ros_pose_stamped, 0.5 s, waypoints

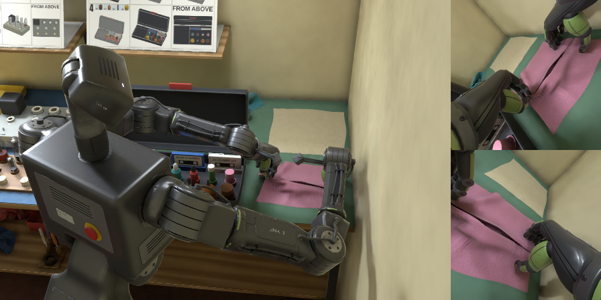R 587 -299 835, 0 0 -100, 93 37 0, 59, tips 15 10 124, 21 84 125, 4 84 125, -12 84 122, -28 86 110. L 517 -135 859, 2 -1 -100, -100 7 -2, 0, tips 17 -44 122, 21 -57 125, 4 -56 125, -13 -52 121, -28 -54 109. Base. Camera -541 -741 1953, 63 45 -63, 56 -83 -4
right_pose: {position: {x: 0.5870, y: -0.2993, z: 0.8349}, orientation: {x: 0.562, y: 0.827, z: 0.001, w: 0.001}}
right_gripper: {position: 0.0594}
right_thumb: {thumb_x: 0.0148, thumb_y: 0.0096, thumb_z: 0.1244}
right_index: {index_x: 0.0213, index_y: 0.0840, index_z: 0.1252}
right_middle: {middle_x: 0.0035, middle_y: 0.0840, middle_z: 0.1252}
right_ring: {ring_x: -0.0123, ring_y: 0.0844, ring_z: 0.1217}
right_little: {little_x: -0.0279, little_y: 0.0864, little_z: 0.1096}
left_pose: {position: {x: 0.5170, y: -0.1351, z: 0.8591}, orientation: {x: -0.682, y: 0.731, z: -0.009, w: 0.006}}
left_gripper: {position: 0.0000}
left_thumb: {thumb_x: 0.0166, thumb_y: -0.0441, thumb_z: 0.1220}
left_index: {index_x: 0.0213, index_y: -0.0575, index_z: 0.1250}
left_middle: {middle_x: 0.0040, middle_y: -0.0557, middle_z: 0.1247}
left_ring: {ring_x: -0.0125, ring_y: -0.0523, ring_z: 0.1214}
left_little: {little_x: -0.0279, little_y: -0.0544, little_z: 0.1088}
base: {forward: 0.0000, left: 0.0000, turn_left: 0.000}

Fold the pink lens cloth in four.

right_pose: {position: {x: 0.5865, y: -0.2990, z: 0.8309}, orientation: {x: 0.562, y: 0.827, z: -0.007, w: -0.005}}
right_gripper: {position: 0.0602}
right_thumb: {thumb_x: 0.0152, thumb_y: 0.0099, thumb_z: 0.1244}
right_index: {index_x: 0.0213, index_y: 0.0842, index_z: 0.1252}
right_middle: {middle_x: 0.0047, middle_y: 0.0850, middle_z: 0.1255}
right_ring: {ring_x: -0.0123, ring_y: 0.0846, ring_z: 0.1217}
right_little: {little_x: -0.0270, little_y: 0.0863, little_z: 0.1096}
left_thumb: {thumb_x: 0.0174, thumb_y: -0.0577, thumb_z: 0.1160}
left_index: {index_x: 0.0202, index_y: -0.0472, index_z: 0.1209}
left_middle: {middle_x: 0.0047, middle_y: -0.0519, middle_z: 0.1228}
left_ring: {ring_x: -0.0125, ring_y: -0.0522, ring_z: 0.1215}
left_little: {little_x: -0.0278, little_y: -0.0548, little_z: 0.1088}
base: {forward: 0.0002, left: 0.0000, turn_left: 0.000}
